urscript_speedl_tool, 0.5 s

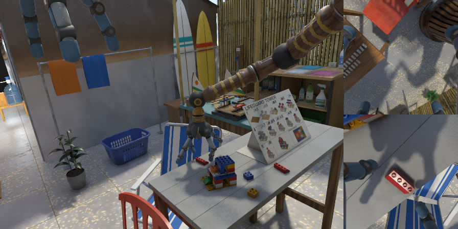R 91 589 1048, 0 100 0, -60 1 80, 102, tips 0 -67 179, 146 0 158, 0 54 179, -146 0 158. L -200 8 394, 0 100 0, 78 0 63, 195, tips 0 110 179, 110 0 179, 0 -110 179, -110 0 179. Base. Camera 642, -3 33 94, 100 10 0

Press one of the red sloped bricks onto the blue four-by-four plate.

speedl(in_tool([-0.001, 0.001, 0.006, 0.00, 0.00, 0.00]), a=5) # right
rq_move(156) # right
set_thumb([0.000, 0.025, -0.004]) # right
set_index([-0.005, 0.000, 0.004]) # right
set_middle([0.000, -0.023, -0.006]) # right
set_ring([0.003, 0.000, 0.002]) # right
speedl(in_tool([0.001, 0.000, 0.000, 0.00, 0.00, 0.00]), a=5) # left
rq_move(0) # left
set_thumb([0.000, 0.000, 0.000]) # left
set_index([0.000, 0.000, 0.000]) # left
set_middle([0.000, 0.000, 0.000]) # left
set_ring([0.000, 0.000, 0.000]) # left
set_base([0.000, 0.000, 0.000])
